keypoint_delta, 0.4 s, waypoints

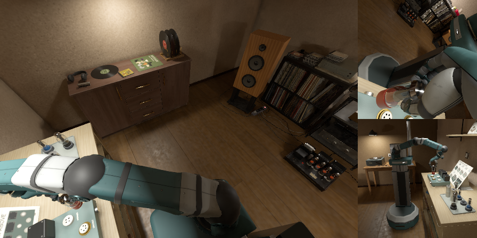R -436 634 149, 4 98 -20, 98 0 18, 31, tips 16 24 124, 21 70 125, 5 70 125. Base. Camera 1704, 0 75 66, 100 0 0

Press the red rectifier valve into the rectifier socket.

R500500499514499503486499497t502522494i499485496m500494498 B500500617
